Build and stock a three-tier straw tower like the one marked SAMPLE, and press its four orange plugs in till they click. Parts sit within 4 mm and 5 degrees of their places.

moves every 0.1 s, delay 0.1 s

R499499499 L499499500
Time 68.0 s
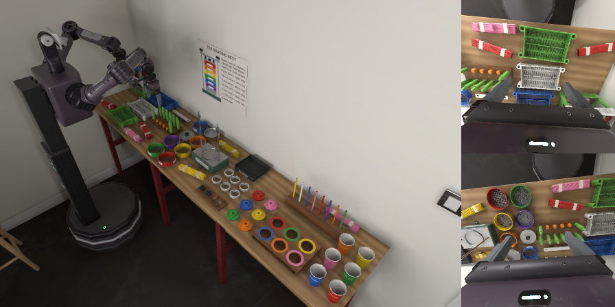C541 R386751658499600500432499573110e374668585 L325762728500600500432500573110e253677742

hold
R500499498
R503498497501500499500
R506497494
R508496492501499499500e497497495
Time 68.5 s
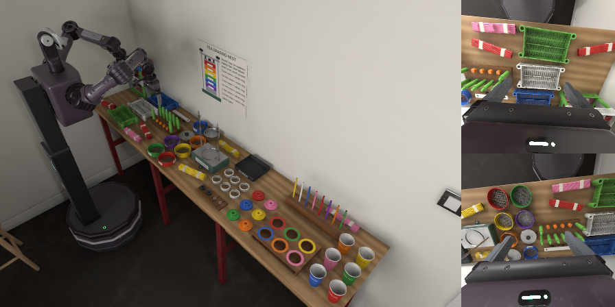C541 R387751658500600501432499573110e374668584 L325762728500600500432500573110e253677742

R510496490501498498500e495495493
R512495488502499498500e495496490 L498500499
R514494485502499498500e494497488
R515494483502498498500e494498486
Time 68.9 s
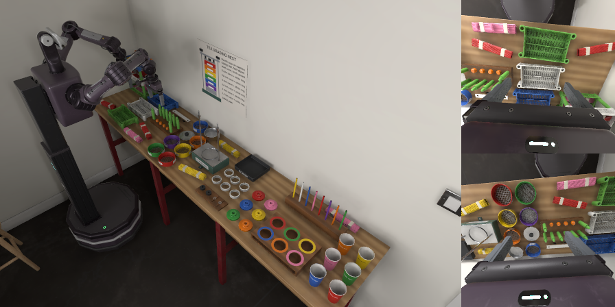C541 R392749654502600503431499572110e372667580 L325762728500600500432500573110e253677742

R516494481503498497500e493499484
R517494480504498497500e492499481
R517495478504497498500e491500481
R516495477504496498500e491502480
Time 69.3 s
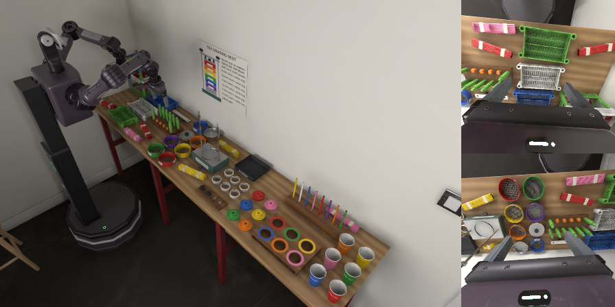C541 R400747646505600508429498570110e369667571 L325762728500600500432500573110e253677742

R515496476504496498500e491504478
R514498476505495498500e491506477
R512501477506495498500e490508476
R510503478507494498500e490510477
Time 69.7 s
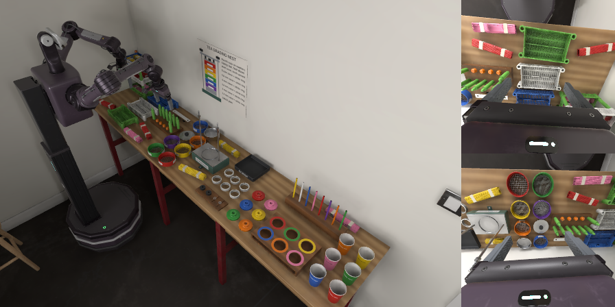C541 R407746636506599515424495565110e365669560 L325762728500600500432500573110e253677742

R508505480507493498500e491513477
R506507483508492498500e493516478
R503510487508490498500e494518479
R500512491509489498500e495521481
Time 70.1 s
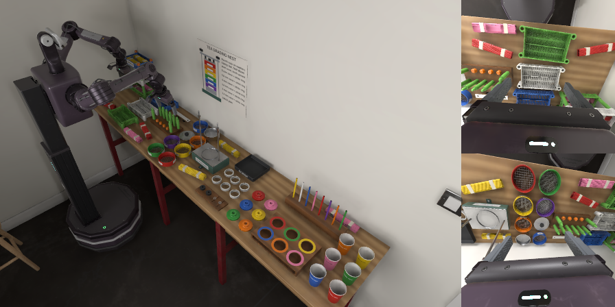C541 R412748627506596528417490555110e360675548 L325762728500600500432500573110e253677742

R498514495509489498500e496524483
R496516499509490498500e499526486
R494518503509490498500e501528488 L499499500
R492520507508490499500e504529491
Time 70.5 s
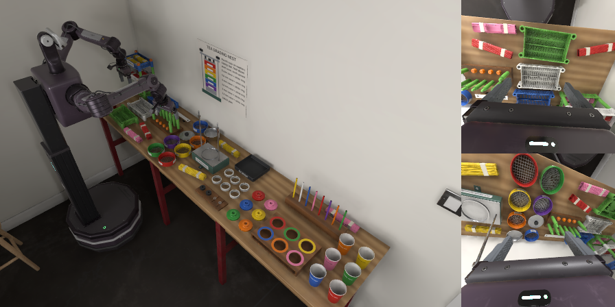C541 R412755625503591542409485539110e358686540 L325762728500600500432500573110e253677742

R489522509507492501500e507532495
R488524511505493502500e509531497
R486524514504493502500e511530501
R484524516502494503500e514530506
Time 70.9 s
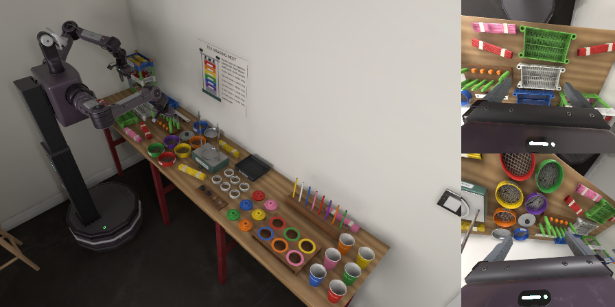C541 R408765629496586551405481525110e360698537 L325762728500600500432500573110e253677742

R483523518500493503500e517526510
R481523519499492503500e518523513
R481521519498492502500
R481518519497491501500e518518517
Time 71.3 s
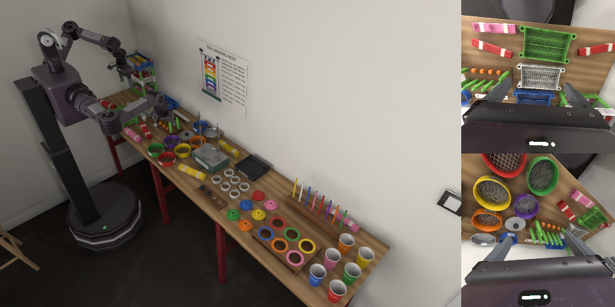C541 R401776637486585552404476514110e366709540 L325762728500600500432500573110e253677742

R481516518496490500500e519512520 Le503498499
R483514516495489498500e518507520
R483513515494487497500e520504524
R485511513493487496500e520499525
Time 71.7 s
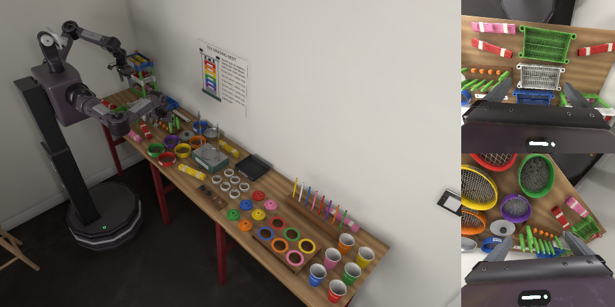C541 R394783644480587545403476502110e372714547 L325762728500600500432500573110e253676741

R490509509493489496500e516496523
R493507505493490495500e514495521
R496506501492490494500e513492521
R498504499492491494500e511489520
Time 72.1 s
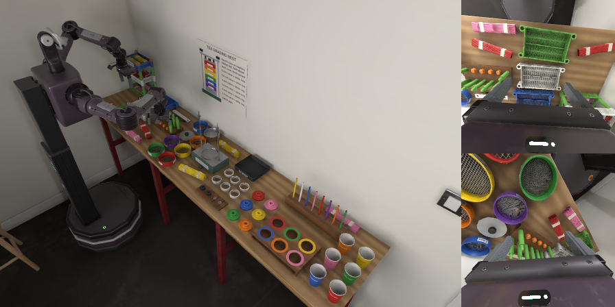C541 R390788648478592532403482486110e379713557 L325762728500600500432500573110e253676741

R501503498493492494500e509487519
R503501496493492493500
R505500494492493493500e507486517
R506499493492494494500e506485516
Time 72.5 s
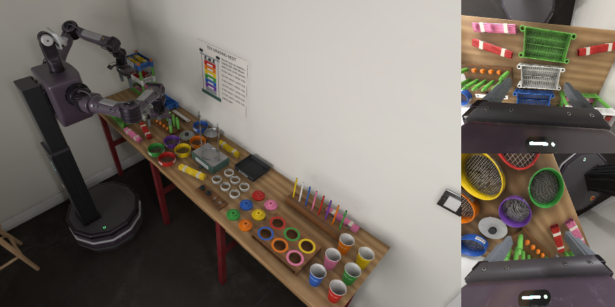C541 R391789647484597519404489475110e382708564 L325762728500600500432500573110e253676741

R508497494494495494500e504486513
R508497493494496494500e503487511
R508497492494496494500e503489511
R507496493495497495500e502490509
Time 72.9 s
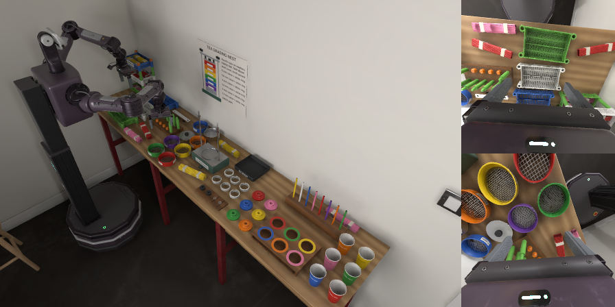C541 R395789644492599508405495468110e384702569 L325762728500600500432500573110e253676741

R505496494496498496500e501490507
R504497495497498497500e501493507
R503497496498499498500e501495506
R502498497498500498500
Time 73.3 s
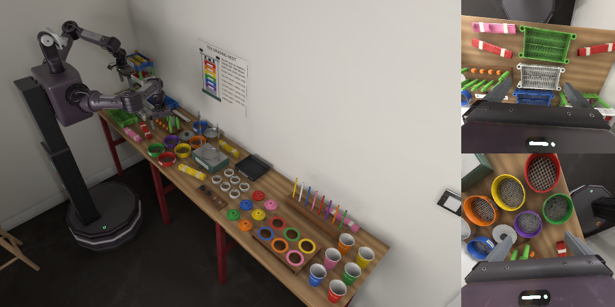C541 R398788642498600501407499464110e384698571 L325762728500600500432500573110e253676741

R500499499499500499500
hold
hold
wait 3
R497498499
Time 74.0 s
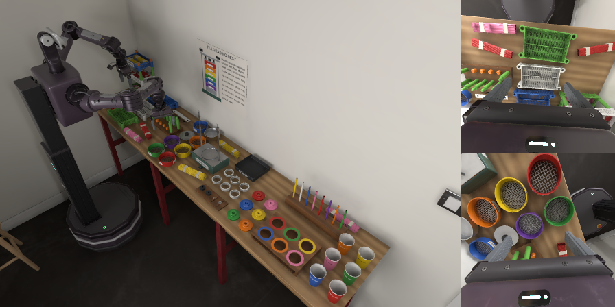C541 R398788641500600500407500464110e384698572 L325762728500600500432500573110e253676741

hold
hold
hold
B500499500
B499497501
